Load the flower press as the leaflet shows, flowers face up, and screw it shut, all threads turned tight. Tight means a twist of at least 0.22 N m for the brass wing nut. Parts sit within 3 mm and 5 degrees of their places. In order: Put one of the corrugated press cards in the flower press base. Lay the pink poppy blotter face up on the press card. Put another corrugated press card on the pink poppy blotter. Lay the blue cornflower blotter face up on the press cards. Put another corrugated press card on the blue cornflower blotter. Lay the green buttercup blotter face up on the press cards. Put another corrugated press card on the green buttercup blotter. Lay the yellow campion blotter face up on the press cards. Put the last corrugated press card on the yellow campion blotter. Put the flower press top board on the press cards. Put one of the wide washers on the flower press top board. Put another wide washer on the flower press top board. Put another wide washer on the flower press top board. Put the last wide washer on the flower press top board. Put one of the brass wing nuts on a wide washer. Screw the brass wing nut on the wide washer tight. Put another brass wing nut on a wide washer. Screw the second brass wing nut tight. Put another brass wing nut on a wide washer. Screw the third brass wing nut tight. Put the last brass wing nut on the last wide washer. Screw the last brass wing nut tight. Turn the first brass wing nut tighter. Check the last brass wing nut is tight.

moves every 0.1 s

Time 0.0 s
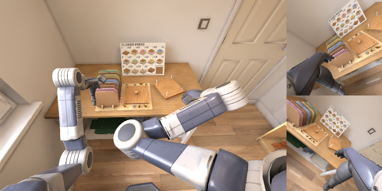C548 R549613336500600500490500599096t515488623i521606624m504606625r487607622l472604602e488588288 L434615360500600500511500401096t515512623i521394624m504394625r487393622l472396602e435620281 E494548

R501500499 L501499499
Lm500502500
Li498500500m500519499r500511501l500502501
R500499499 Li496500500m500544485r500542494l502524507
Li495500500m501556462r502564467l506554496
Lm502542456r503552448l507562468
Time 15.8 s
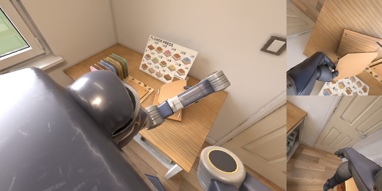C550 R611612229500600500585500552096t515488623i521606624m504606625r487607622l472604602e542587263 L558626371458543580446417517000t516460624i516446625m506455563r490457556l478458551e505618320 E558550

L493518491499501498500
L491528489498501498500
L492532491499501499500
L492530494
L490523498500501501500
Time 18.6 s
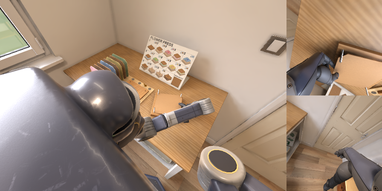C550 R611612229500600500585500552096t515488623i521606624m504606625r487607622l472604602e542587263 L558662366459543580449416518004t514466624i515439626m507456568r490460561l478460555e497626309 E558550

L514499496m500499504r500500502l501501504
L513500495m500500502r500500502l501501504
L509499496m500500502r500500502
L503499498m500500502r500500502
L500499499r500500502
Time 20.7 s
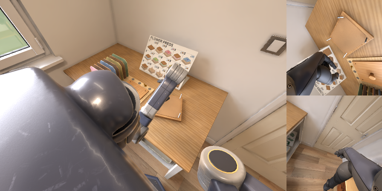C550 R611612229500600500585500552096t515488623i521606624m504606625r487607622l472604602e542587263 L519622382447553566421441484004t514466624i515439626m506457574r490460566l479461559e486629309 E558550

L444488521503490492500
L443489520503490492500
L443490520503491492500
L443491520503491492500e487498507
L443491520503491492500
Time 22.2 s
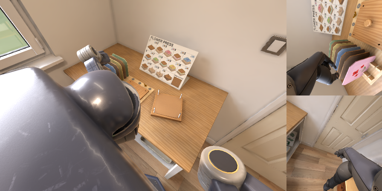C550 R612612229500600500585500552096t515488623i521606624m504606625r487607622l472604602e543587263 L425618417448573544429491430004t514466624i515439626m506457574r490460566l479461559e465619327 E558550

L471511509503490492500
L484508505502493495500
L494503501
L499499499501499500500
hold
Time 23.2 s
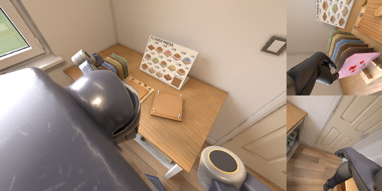C550 R612612229500600500585500552096t515488623i521606624m504606625r487607622l472604602e543587263 L416625420450577540437500422004t514466624i515439626m506457574r490460566l479461559e464618327 E558550

L499513498
L500511499
L500510499
L500506498
hold
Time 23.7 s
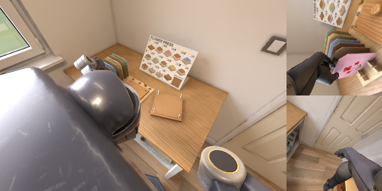C550 R612612229500600500585500552096t515488623i521606624m504606625r487607622l472604602e543587263 L416631420450577540437500422004t514466624i515439626m506457574r490460566l479461559e465619325 E558550

hold
hold
Lt501496501i501506500
hold
Li501506500
Lt500494500i501506500
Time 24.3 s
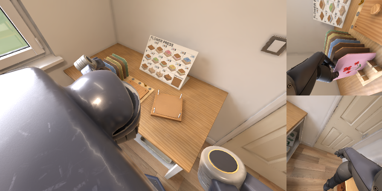C550 R612612229500600500585500552096t515488623i521606624m504606625r487607622l472604602e543587263 L416631420450577540437500422000t515463625i516445626m506457574r490460566l479461559e465619325 E558550

Lt500494500
Lt500495498i500505498
Lt501491496i501510496m501500498r500499498l500500499
Lt501486494i502515494m501500497r500500497l501500497
hold
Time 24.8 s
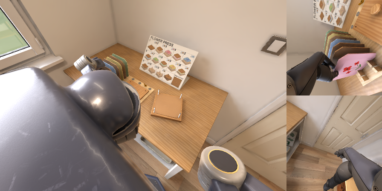C550 R612612229500600500585500552096t515488623i521606624m504606625r487607622l472604602e543587263 L416631420450577540437500422000t515460624i516447625m507457572r490460564l479461558e465619325 E558550

L500491499m500500497r500500497
L500478499m500500497r500500497l501500497
L499464499m500500497
L499455498m500500497r500500497
L500447498m500500497r500499497l500500498
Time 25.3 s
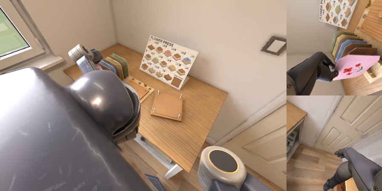C550 R612612229500600500585500552096t515488623i521606624m504606625r487607622l472604602e543587263 L416614420450577541437500422000t515460624i516448625m507457567r490460560l479461554e462615330 E558550

L500441498
L499437499t502486495m500500497r500499498l500499498
L499436499
L510447492503503498500m500499498r500499498
L529466481508508495500
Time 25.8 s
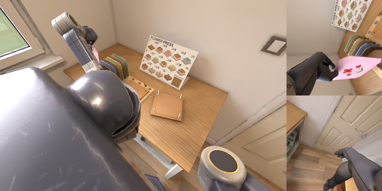C550 R612612229500600500585500552096t515488623i521606624m504606625r487607622l472604602e543587263 L420583418453576545434504425000t515460624i516448626m507456564r490459557l479460552e457601342 E558550

L544482476510511494500m500499499l500499499
L553494475510513496500m500499499r499499499
L557501477509513499500
L559505479508512501500
L559508481506511503500
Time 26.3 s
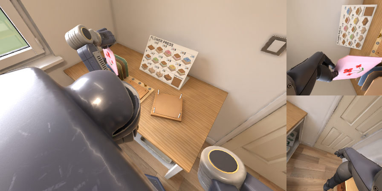C550 R612612229500600500585500552096t515488623i521606624m504606625r487607622l472604602e542587263 L450581407468568566420518443000t515460624i516448626m507455563r490458556l479459551e468613335 E558550

L559509482505510506500
L560510482505510507500
L560511483505510508500
L559512484504510510500
L558513484503509511500
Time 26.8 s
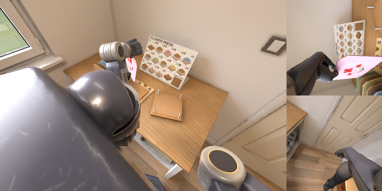C550 R611612229500600500585500552096t515488623i521606624m504606625r487607622l472604602e542587263 L484587399471557577408507461000t515460624i516448626m507455563r490458556l478459551e479624320 E558550

L558514484502508511500
L558516485501508512500
L558517485501509514500
L558517484500509515500
L557519484499508516500
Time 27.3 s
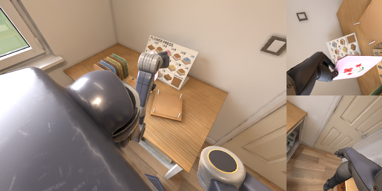C550 R611612229500600500585500552096t515488623i521606624m504606625r487607622l472604602e542587263 L516597391470548583405483475000t515460624i516448626m507455563r490458556l478459551e485628310 E558550

L556521484499508517500
L555522483497508519500
L554524482495509521500t503486495r500499500l500499500
L552527481493509522500
L548531480491508525500
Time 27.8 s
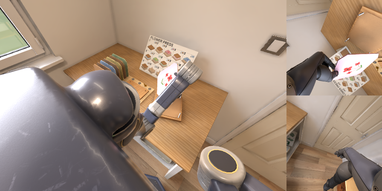C550 R611612229500600500585500552096t515488623i521606624m504606625r487607622l472604602e542587263 L546611381465542584417445493000t515460624i516448626m507455563r490457556l478458551e494625313 E558550

L539531479489507526500
L527530480487506524500
L517525483488505520500
L508518487491504514500
L503511492494502508500
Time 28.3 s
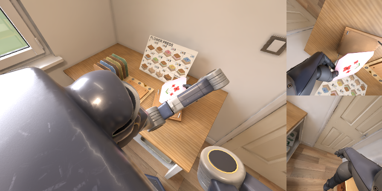C550 R611612229500600500585500552096t515488623i521606624m504606625r487607622l472604602e542587263 L557625373456543579444418514000t516460624i516447626m507455563r490457556l478458551e505619318 E558550

L500504496
hold
L499499499
L500499499500500500500
hold
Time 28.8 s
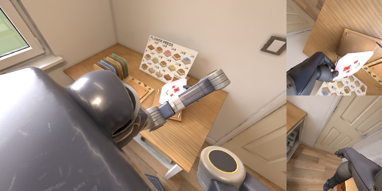C550 R611612229500600500585500552096t515488623i521606624m504606625r487607622l472604602e542587263 L557626372456543579445418515000t516460624i516447626m507455563r490457556l478458551e506619318 E558550

L499499499
L497506496500500501500
L494519491500499503500
L493529488500499504500
L493533488499500504500
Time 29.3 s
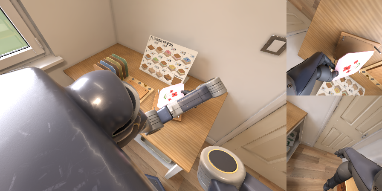C550 R611612229500600500585500552096t515488623i521606624m504606625r487607622l472604602e542587263 L555635369453542578449415515000t516460624i516447626m507455563r490457556l478458551e504621315 E558550

L493530492500500503500
L492523497501500503500
L494519499500500502500
L500519499
L505519498500500499500
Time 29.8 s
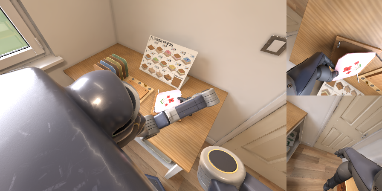C550 R611612229500600500585500552096t515488623i521606624m504606625r487607622l472604602e542587263 L553648367452540578452414515000t516460624i516448626m507455563r490457556l478458551e499625311 E558550

L507520497500500498500
L507520497
L506519497
L505518498
L504517498
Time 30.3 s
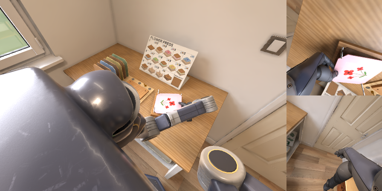C550 R611612229500600500585500552096t515488623i521606624m504606625r487607622l472604602e542587263 L557659367452541578451414514000t515460624i516447626m507455563r490457556l478458551e500625309 E558550

L502512498
hold
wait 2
Lt501493498i501507497
Lt500501500i500501500
Lt500502500i500499500
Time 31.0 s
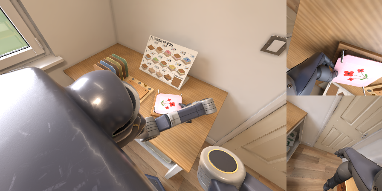C550 R611612229500600500585500552096t515488623i521606624m504606625r487607622l472604602e542587263 L557662366452541578451414515000t514460624i516446626m507455563r490457556l478458551e500625309 E558550

Lt501503500i500498500
Lt501504500i500497499
Lt501506500i499493499m500500502r500501502l500501501
Lm500502506r500500504l501502505
Lt500502500i499496500m500501504r500502506l500501503
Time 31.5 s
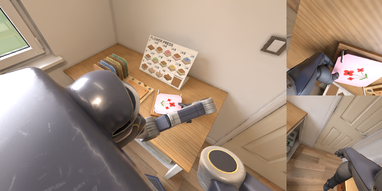C550 R611612229500600500585500552096t515488623i521606624m504606625r487607622l472604602e542587263 L557662366452541578451414515005t515467624i516439625m507456567r490458559l478460554e499626309 E558550

Lm500501507r500501503l501501506
Lr500500502l500501504
L503499498i500501500m499500505r500500502
L510499497
L514499496m500500502r500500502l501500501
